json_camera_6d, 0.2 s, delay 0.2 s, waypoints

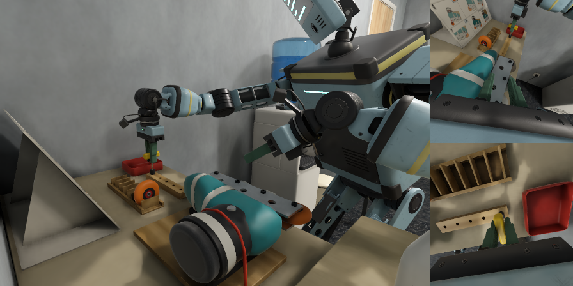R -223 54 878, -1 97 26, -67 -20 71, 15. L 92 29 584, -65 43 62, 60 -20 77, 31. Base. Camera 357, 1 -97 -25
{"right": {"position": [-0.223, 0.054, 0.878], "rotation": [-0.738, 0.167, -0.653, -0.674, -0.196, 0.712], "gripper": 0.015}, "left": {"position": [0.092, 0.029, 0.584], "rotation": [-0.462, -0.878, 0.125, 0.598, -0.204, 0.775], "gripper": 0.031}, "base": [0.000, 0.000, 0.000]}

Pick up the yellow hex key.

{"right": {"position": [-0.215, 0.003, 0.858], "rotation": [-0.747, 0.160, -0.645, -0.665, -0.196, 0.721], "gripper": 0.000}, "left": {"position": [0.092, 0.029, 0.585], "rotation": [-0.460, -0.880, 0.123, 0.601, -0.206, 0.772], "gripper": 0.031}, "base": [0.000, 0.000, 0.001]}
